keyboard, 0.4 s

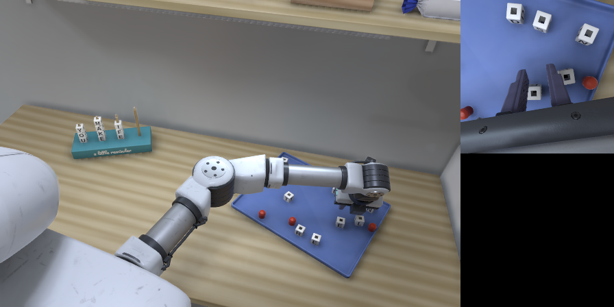R 346 809 660, 5 91 40, 99 1 -14, 26. Base. Camera 867, 1 68 73, 100 -2 0

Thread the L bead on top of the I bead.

> d32 f6 s14
